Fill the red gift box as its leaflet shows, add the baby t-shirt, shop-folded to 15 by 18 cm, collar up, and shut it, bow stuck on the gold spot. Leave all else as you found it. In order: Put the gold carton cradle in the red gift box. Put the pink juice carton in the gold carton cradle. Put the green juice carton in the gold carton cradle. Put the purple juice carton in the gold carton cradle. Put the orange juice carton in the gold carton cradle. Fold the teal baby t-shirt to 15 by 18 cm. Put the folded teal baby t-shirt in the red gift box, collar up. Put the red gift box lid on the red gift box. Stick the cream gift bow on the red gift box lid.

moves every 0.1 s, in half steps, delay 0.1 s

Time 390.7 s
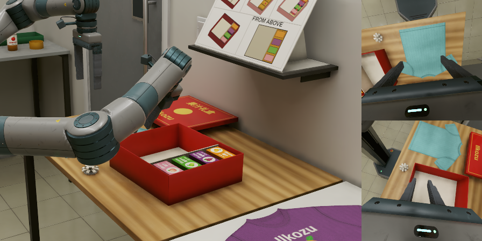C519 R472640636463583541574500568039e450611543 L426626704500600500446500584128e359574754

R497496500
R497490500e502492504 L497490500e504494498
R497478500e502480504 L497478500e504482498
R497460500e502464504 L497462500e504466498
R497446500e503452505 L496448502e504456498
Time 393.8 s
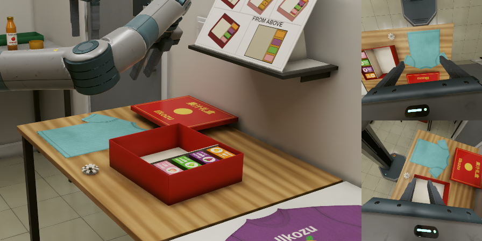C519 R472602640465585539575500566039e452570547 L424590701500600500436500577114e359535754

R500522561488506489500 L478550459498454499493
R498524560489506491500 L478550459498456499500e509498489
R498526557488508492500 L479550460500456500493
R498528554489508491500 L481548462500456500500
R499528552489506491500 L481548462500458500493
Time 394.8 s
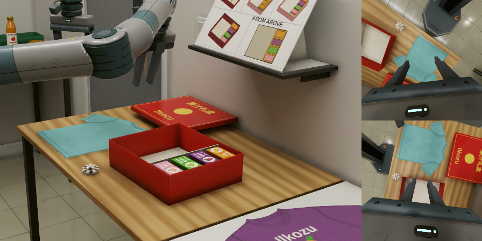C519 R473615663480595526581501559039e458568568 L417612684500600500403500523081e364534749

R498534541491504492497 L487550470500464500494
R498536538491504492500 L487550470498466499500e517506480
R497538537491504492500 L487550473498468499493e519508482
R495538536491504492500 L488548474498470499500e520508480
R495538533492504493500 L490548475500472500494e523512480
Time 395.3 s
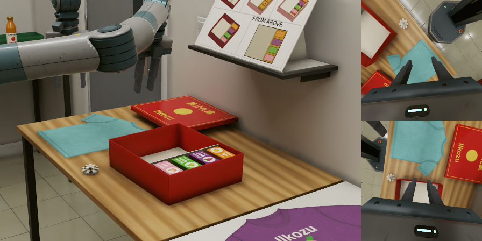C519 R473623672486597519582501557036e460567578 L415623677500600500400500498068e368535744

R496540529492504493500 L491550476500474500500e523516480
R496540526492502493500 L493550478500476500494e523518480
R497540524492502493500 L494550479498476499500e521518482
R496540523492502493500 L496548480498478499494
R496540520492502493500 L496548483500478500500
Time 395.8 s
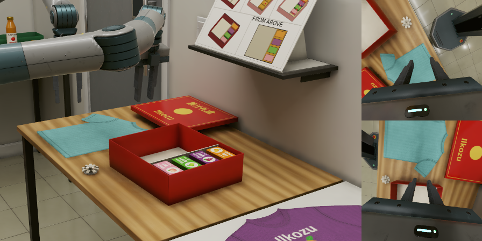C519 R473632678491599514583500555036e461569586 L414634672500600500402500478050e372538739

R494542516494502495500 L499548483500480500494
R494542513494500495500 L499550486500480500500
R495544512494500495500 L502550486498482499500
R494544510494500495500 L502550489498484499500
R494546510494500495500 L502550489498486499496
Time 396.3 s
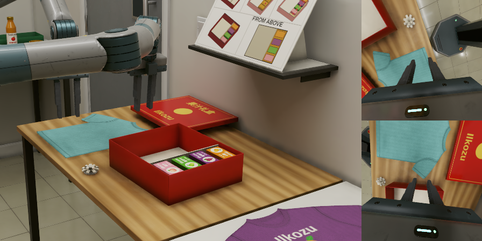C519 R473641681494599509584500554036e461572591 L414644669500600500406500465044e376541736

R493550508493500496500 L502550489500486500500
R495552506493500496497 L502548489500486500500
R495554506495500496500 L502548489500486500500
R495556506495500496500 L502550491501486498495
R493558505495500496500 L502550494501488498500e519526482
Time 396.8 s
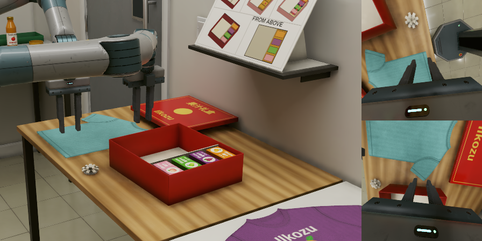C519 R472652682497600504584500554033e461576596 L415656667500600500410500455040e381548733

R495558503495500496500 L502550494500488500500
R495560503495500496500 L502548494498490499500
R496560502e500528521 L502546494498490499497
R496552502497500497500 L501540496
R496540499 L501532496500494500500
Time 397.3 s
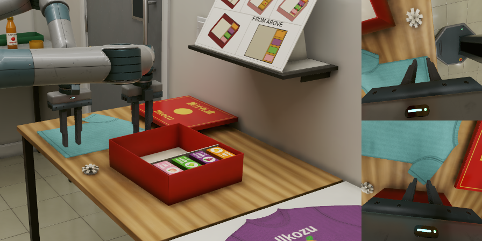C519 R471665683499600501584500554033e461583599 L417667665500600500415500448032e384553729

R496522499498500499500
hold
L497500500
hold
hold
hold
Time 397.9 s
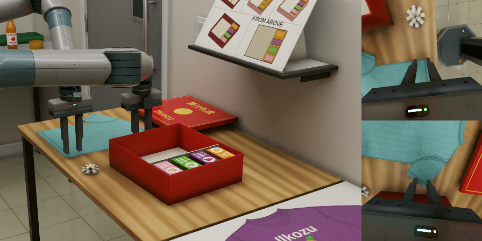C519 R471671683500600500584500554033e461585600 L417671665500600500416500446032e386556728

hold
L496496502
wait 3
R497502500 L497500500
R499506502 L497504500
R497512503 L497510500
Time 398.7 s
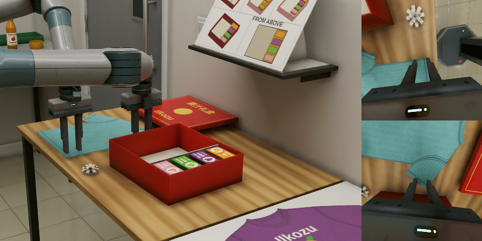C519 R471671683500600500584500554033e461585600 L417671665500600500416500446032e386556728

R497514503 L497514500
R497516500 L498518499
R497516500 L500518500
R497514500 L500514500
R497510500 L497510500
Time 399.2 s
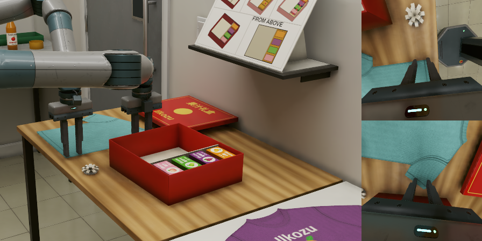C519 R471674683500600500584500554033e461587601 L417674665500600500416500446032e387558728

R496504502500500500497
hold
L497502500
R499502502
hold
hold
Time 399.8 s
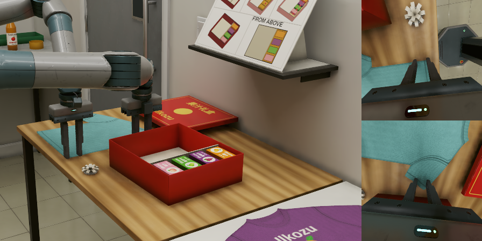C519 R471675683500600500584500554030e461587601 L417675665500600500416500446032e387559727

R497502500500500500503
hold
hold
R497502500501500498497
hold
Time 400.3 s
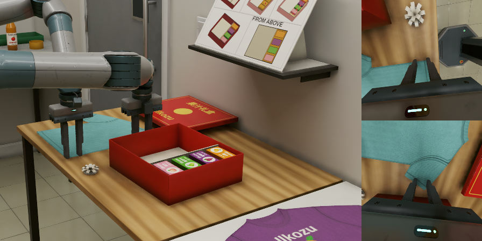C519 R471675683500600500584500554030e461587601 L417675665500600500416500446032e387559727

hold
hold
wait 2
R497502500500500500503
hold
hold
